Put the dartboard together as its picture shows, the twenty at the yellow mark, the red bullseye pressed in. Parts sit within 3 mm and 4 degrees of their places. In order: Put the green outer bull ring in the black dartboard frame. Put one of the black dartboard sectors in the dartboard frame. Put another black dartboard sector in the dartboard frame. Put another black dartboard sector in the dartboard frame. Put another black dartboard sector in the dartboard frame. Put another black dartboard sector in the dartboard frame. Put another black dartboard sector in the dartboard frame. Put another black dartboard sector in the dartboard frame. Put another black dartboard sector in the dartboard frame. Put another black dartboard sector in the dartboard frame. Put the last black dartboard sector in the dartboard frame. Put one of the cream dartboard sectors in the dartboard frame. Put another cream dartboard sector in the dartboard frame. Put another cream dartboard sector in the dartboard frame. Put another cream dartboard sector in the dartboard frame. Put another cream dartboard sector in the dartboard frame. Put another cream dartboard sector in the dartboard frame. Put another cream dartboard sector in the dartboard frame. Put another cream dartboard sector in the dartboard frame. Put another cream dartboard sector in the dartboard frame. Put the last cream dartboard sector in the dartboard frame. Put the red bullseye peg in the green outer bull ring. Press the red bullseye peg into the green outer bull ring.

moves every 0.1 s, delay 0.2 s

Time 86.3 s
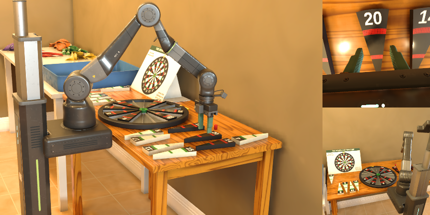C516 R548668734500600500549500413054e483544748

hold
R499504500
R499510500
R499512501
R499510501
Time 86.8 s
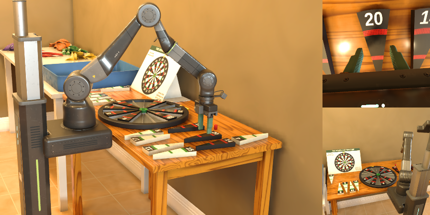C516 R548670734500600500549500413054e484544748

R499507500
R499505500
hold
hold
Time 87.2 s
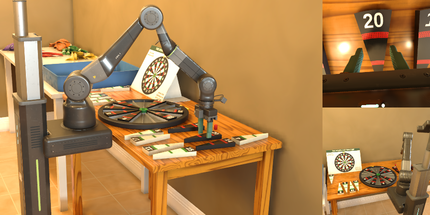C516 R548674734500600500549500413054e486547748

R499499500500500500477
hold
hold
hold
hold
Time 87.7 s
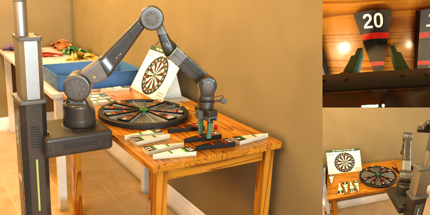C516 R548675734500600500549500413043e487547748

hold
R499498501500500500490
R498490501
R498480501
R496471506
R494467514
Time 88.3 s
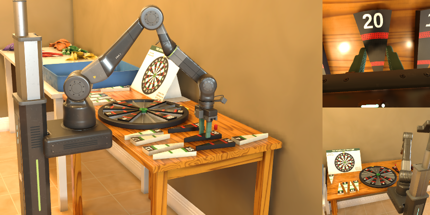C516 R548673734500600501549501413040e486547748

R488472527
R483481539500501500500
R480490547
R479496549
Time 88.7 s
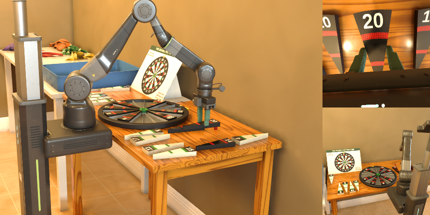C516 R545661741500600500549500413040e478539751

R479498549500500500500
R479498548
R479498548
R479499549501501500500
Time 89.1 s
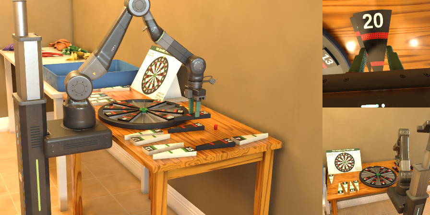C516 R536658762500600500548500412040e470535762

R480500549
R480499548
R480499548
R479499549500501500500
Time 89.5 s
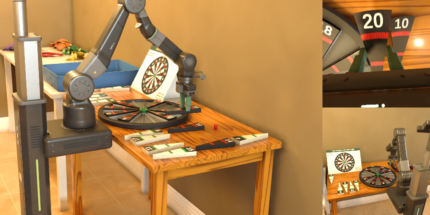C516 R527658784500600500547500412040e464533772

R479499549
R480499548
R480499548
R480501547
